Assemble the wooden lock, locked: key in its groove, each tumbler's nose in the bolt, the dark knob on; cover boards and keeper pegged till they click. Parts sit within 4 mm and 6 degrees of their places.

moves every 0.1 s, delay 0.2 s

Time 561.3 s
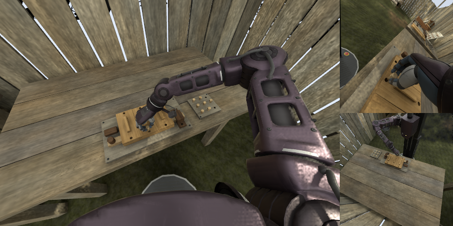C555 R475613308500600501409500460012t513527604i520551605m505551605r492534552l482534547e557545313

R500509500
R500508500
hold
hold
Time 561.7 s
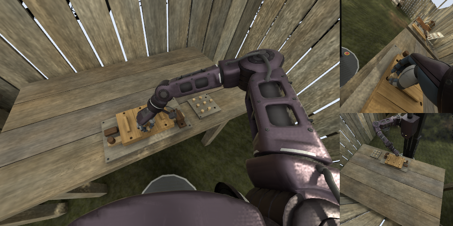C555 R475616308500600500409500459012t513527604i520551605m505551605r492534552l482534547e557547313

hold
hold
hold
R498500499
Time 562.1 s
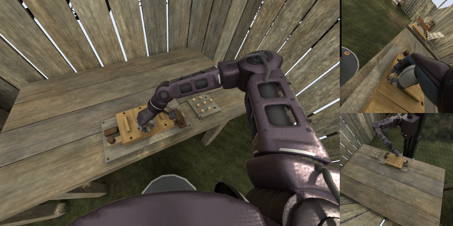C555 R475617309500600500409500459012t513527604i520551605m505551605r492534552l482534547e556548314

R498500498
hold
hold
hold
R500503499t501510497i499495499m500496499r500500499
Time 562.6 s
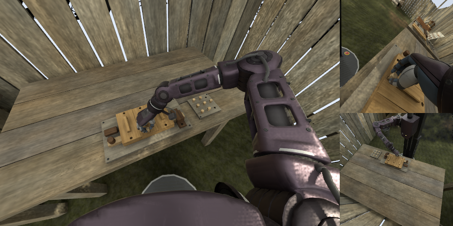C555 R475617308500600500409500459012t513527604i520551605m505551605r492534552l482534547e556548314

R500506499t502517494i498491497m499493498l500500499
R500508499t502522491i498489496m499491496r500500498l500500498
R500508499i498489496m499491496r500500498
R500507499m500490496r500500498l500500498
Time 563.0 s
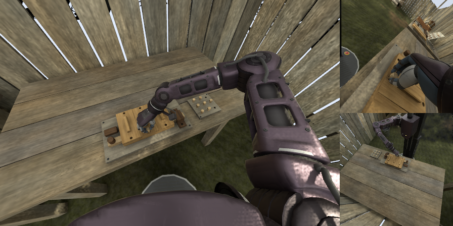C555 R475618308500600500409500459010t513529604i520551605m505550605r492534551l482534546e556549314

Rt502519492i498488496r500501498
Rl500501498
hold
hold
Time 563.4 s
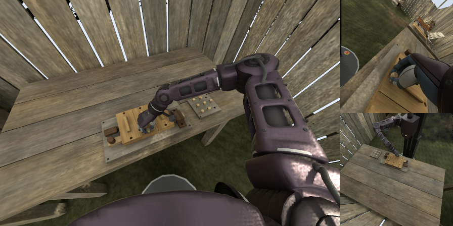C555 R475619308500600501409500459008t514530603i520551605m505550605r492535549l482534544e556550314

Rt500510497i499494498m500495498
Rt499500500i499500500m500499500l500499501
Rt500498500i500502500m500502500
Rt500496500i500504500m500504500
Ri500504500m500504500
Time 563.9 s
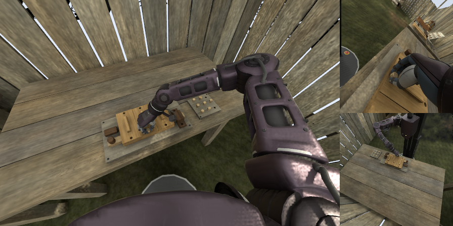C555 R475619308500600501409500459011t514528604i520551606m505551605r492535548l482535543e556550314

Rt500497500m500503500
R499499499t500499500i500503500m500502500r500500501
Rt500498500r500499504l501499502
Rt499498501i500501500m500501500r500499503l501499504
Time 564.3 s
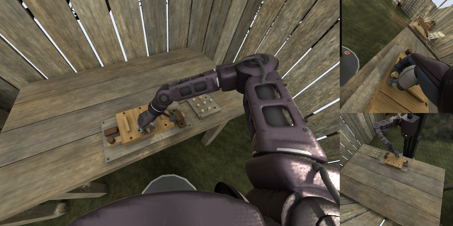C555 R476620308500600500409500459018t514525604i520555606m505555605r492535548l482534544e556550314

hold
R499493499r500500502l500500503
R497483499l500500502
R497479498t500506500i499494500m500495500r500500504l500500502e501484499
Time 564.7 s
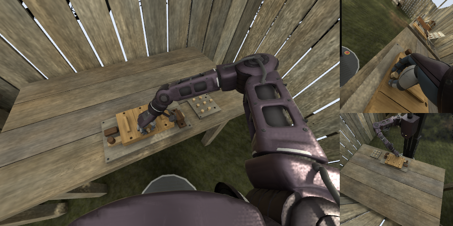C555 R475620308500600500409500459022t513523605i521557606m505556605r492534551l482533547e556550314

R497487498l500500502
R499495499i500494500
R499499500t500505500i500494500m500495500
Rt500505500i500494500m500495500
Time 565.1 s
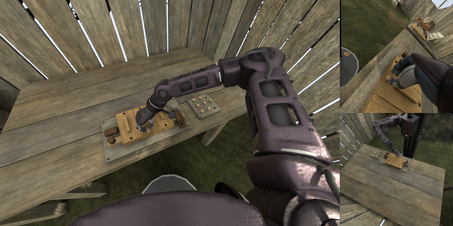C555 R475614308500600501409500459011t513528605i520551606m505552605r492534555l482533550e556546314

Rt500505500i500493500m500495500
R499501499t500505500i500494499m500495500
Rt500505500m500495500
R499504499t500502500m500499500
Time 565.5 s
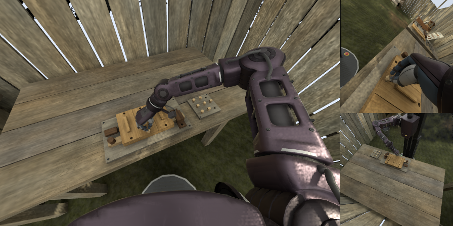C555 R475614308500600500409500459001t513532605i520545606m505547605r492534555l482533550e556546313

R499508499t500506498i499496499m500498499r500500499l500500499
R499511499t501511495i498494498m500496497r500500497l500500498
R499512499t502515493i497492497m500493496l501500498
R500515499t501508497i498493498m500496499l501500498
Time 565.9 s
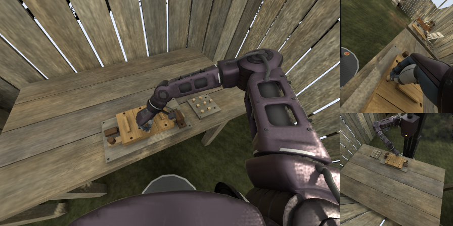C555 R475616308500600500409500459000t512536604i520543605m505544605r492534555l482533550e556547314

R500518500t501507498i499494498m500498500r500500498l501500498
R499517500
hold
R499515500499500499500
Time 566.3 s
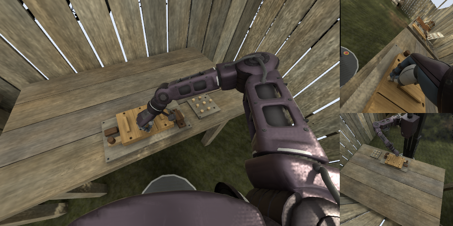C555 R474618309499600501409500459000t511533605i520540605m505541604r492534552l483533547e555550315

R499515500
hold
R499512500l500501499
R503500502l500501500
R509487506499501500500i499498499e515491496
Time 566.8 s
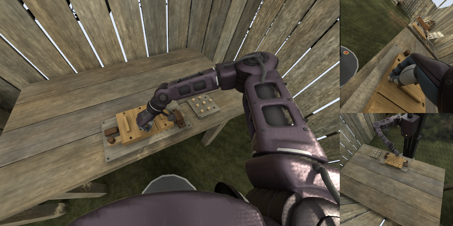C555 R474618309500600501409500459000t511532605i520540605m505541604r492534551l483533547e555549315

R524480515499505500500t502503498i500502500m500504500r499500501l500500501e528490492
R539480523500507500500t501492500i501511501m501511501r500500502l500500501e540490487
R549489528500509500500t501485500i501517501m501516501r500500503l500500502e546498483
R551496530500509500500t500484501i500516501m500514501e544503481
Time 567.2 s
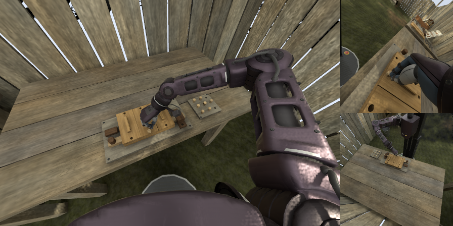C555 R481613312500600500407500463000t512535604i520541605m506544604r492534552l482534547e561547312

R550499531500509500500i499511500e539508481
R549500531500509500500r500500502l500500501e534507481
R550500531500509500500m499501500e530505481
R551499531500509499500l500499501
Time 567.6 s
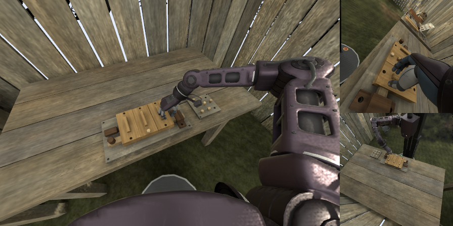C555 R501611324499600500403500474026t512520605i520558606m506559605r492534554l482534549e577547305

R550499530500509499500
R550500530500509499500
R550501531500509500500
R550500531500509500500e509503492
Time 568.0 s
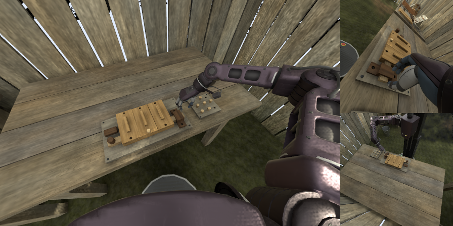C555 R521611336500600500401500486028t512519605i520559606m505559605r492534556l482533550e588549298

R550500531500509499500
R549500530500509499500
R550503530500509499500
R548506529501509499500
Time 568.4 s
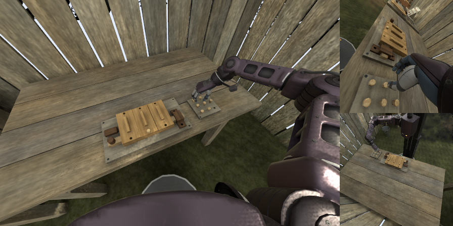C555 R541612349500600500400500498028t512518605i520559606m505559605r492534556l482533550e592552294

R535515522501507499500
R521521513
R509517506500502499500
hold
